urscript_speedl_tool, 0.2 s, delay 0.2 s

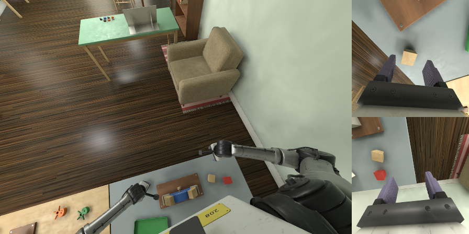R 243 780 95, 0 100 0, -27 0 96, 64. L -204 902 -120, 4 100 -2, -45 0 -89, 64. Base. Camera 1008, 0 91 41, 100 0 0

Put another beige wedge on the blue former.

speedl(in_tool([0.000, 0.000, 0.000, 0.00, 0.00, 0.00]), a=5) # right
rq_move(80) # right
speedl(in_tool([-0.008, -0.001, 0.045, 0.01, -0.04, 0.03]), a=5) # left
rq_move(81) # left
set_base([0.000, 0.000, 0.00])
